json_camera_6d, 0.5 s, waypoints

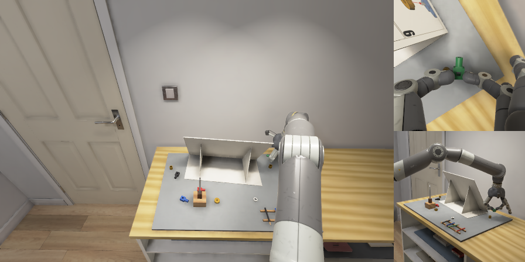R 446 151 983, -12 72 69, 64 -47 60, 13, tips 0 -20 158, 30 100 174, 0 16 160, -30 101 174. Base. Camera 1574, 0 -81 -59
{"arm": {"position": [0.446, 0.151, 0.983], "rotation": [-0.759, -0.511, 0.404, 0.641, -0.475, 0.604], "gripper": 0.013, "thumb": [0.000, -0.020, 0.158], "index": [0.030, 0.100, 0.174], "middle": [0.000, 0.016, 0.160], "ring": [-0.030, 0.101, 0.174]}, "base": [0.000, 0.000, 0.000]}

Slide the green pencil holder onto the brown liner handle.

{"arm": {"position": [0.462, 0.180, 0.820], "rotation": [-0.973, -0.231, 0.019, 0.158, -0.604, 0.781], "gripper": 0.000, "thumb": [0.000, -0.017, 0.157], "index": [0.030, 0.100, 0.174], "middle": [0.000, 0.011, 0.158], "ring": [-0.030, 0.100, 0.174]}, "base": [0.000, 0.000, 0.000]}
